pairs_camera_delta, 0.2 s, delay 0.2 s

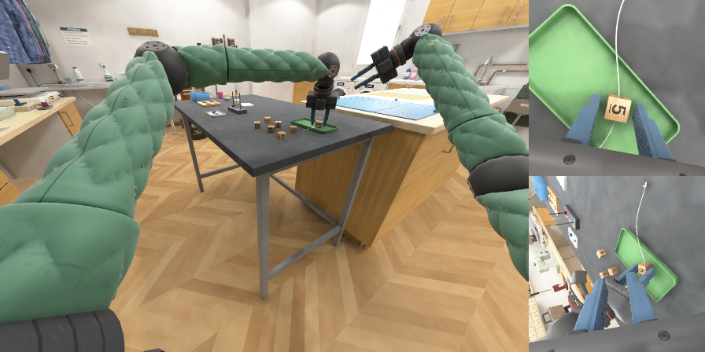R 359 -368 690, -74 34 58, 58 75 31, 24. L 233 -231 753, 12 66 74, 93 20 -32, 40. Camera 1108, 0 -85 -53

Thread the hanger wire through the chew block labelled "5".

R: position x=+0 y=+0 z=+0 rotation rx=+0.1 ry=+0.0 rz=+0.0 | L: position x=-15 y=-43 z=-43 rotation rx=+5.6 ry=+3.0 rz=-3.5
